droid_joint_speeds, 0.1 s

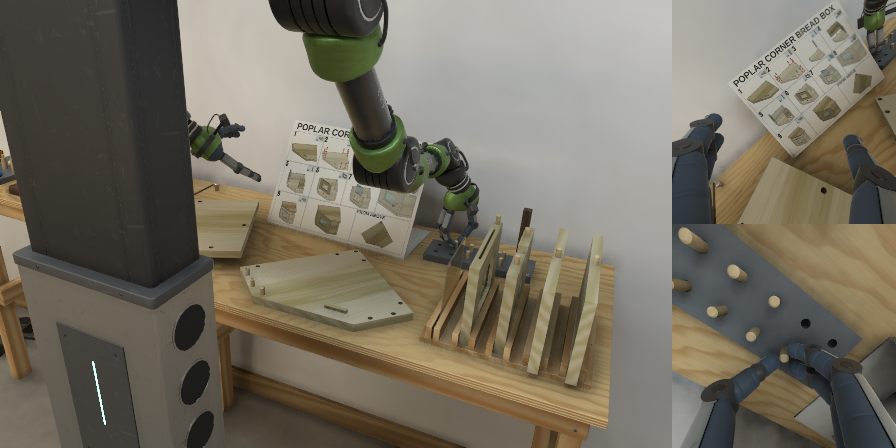R joints 2 33 50 -34 -57 -121, 697 -288 28, 0 1 -100, -67 75 0, 8, tips 0 -13 146, 12 12 147, -12 12 146. L joints 22 -13 126 51 -102 8, 501 206 233, 86 -33 -40, -50 -67 -54, 126, tips 0 75 145, 12 -74 147, -12 -74 147. Torso joints 763. Base. Camera -595 -559 654, 82 39 -42, 44 -90 2

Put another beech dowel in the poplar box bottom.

[0.00, 0.00, 0.00, 0.00, 0.00, 0.00, 1.00, 0.000, 0.014, 0.000, 0.000, -0.019, 0.001, 0.000, -0.012, 0.000, 0.00, 0.00, 0.00, 0.00, 0.00, 0.00, 0.00, 0.000, 0.000, 0.000, 0.000, 0.000, 0.000, 0.000, 0.000, 0.000, 0.000, 0.000, 0.000, 0.00]
